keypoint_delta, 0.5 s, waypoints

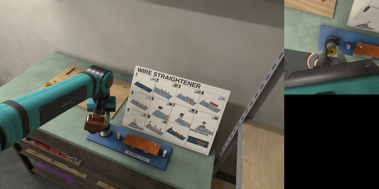R -125 658 559, 0 100 0, 100 0 5, 28. Camera 763, 4 67 74, 100 -7 0

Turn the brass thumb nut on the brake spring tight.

R501500500485500516512501485
